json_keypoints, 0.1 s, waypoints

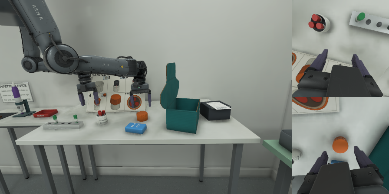R 472 -155 91, 0 0 -100, 87 -49 0, 86. L 234 65 103, 4 -9 -100, -82 56 -8, 80. Base. Camera 118 -811 330, 49 83 -25, 85 -52 -6
{"right": {"points": [471.6, -155.2, 210.9, 426.1, -129.3, 90.7, 518.2, -181.4, 91.2]}, "left": {"points": [229.3, 76.1, 222.1, 193.0, 93.5, 98.6, 274.9, 37.3, 106.8]}, "base": [0.0, 0.0, 0.000]}

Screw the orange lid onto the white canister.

{"right": {"points": [472.5, -154.5, 211.0, 426.7, -128.1, 91.0, 518.2, -181.1, 91.0]}, "left": {"points": [227.4, 84.5, 213.3, 205.7, 96.4, 85.8, 267.9, 21.5, 107.1]}, "base": [0.3, -0.1, 0.000]}
